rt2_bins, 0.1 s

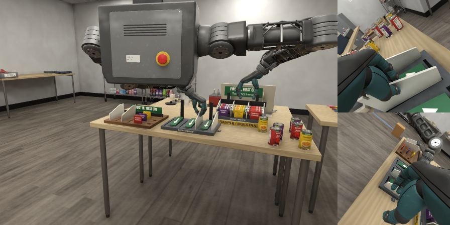R 373 -398 237, 0 0 -100, 14 99 0, 49, tips 15 15 124, 21 79 126, 4 79 125, -13 79 122. L 521 -147 92, 2 -8 -100, 17 98 -8, 0, tips 16 -40 124, 24 -53 125, 7 -54 125, -10 -43 56. Base. Camera -834 -244 431, 95 21 -24, 21 -98 0

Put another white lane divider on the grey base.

0 128 128 128 128 128 128 126 128 128 128 128 128 128 128 128 128 128 128 128 127 128 127 128 128 128 255 128 128 128 128 128 128 128 128 128 128 128 128 128 128 128
